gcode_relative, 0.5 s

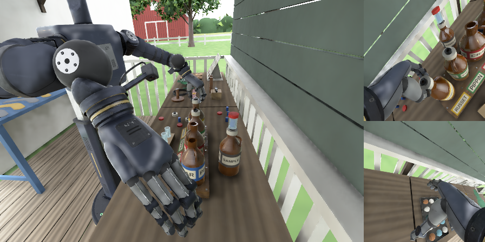R 630 -440 347, 0 0 -100, 95 -30 0, 96, tips 15 -26 115, 21 120 115, 4 120 116, -13 121 113, -28 116 93. L 469 212 240, 0 0 -100, -99 10 0, 33, tips 13 -23 124, 25 -71 125, 7 -72 125, -11 -43 56, -22 -42 51. Base. Camera 753 -597 583, -37 80 -48, 92 39 -6

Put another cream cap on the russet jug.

T2 G91 G1 X0.6 Y-0.3 Z-4.4 A-0.3 B0.0 C20.0 S18.9
T2 M100 (thumb) 1.7 -0.3 0.0
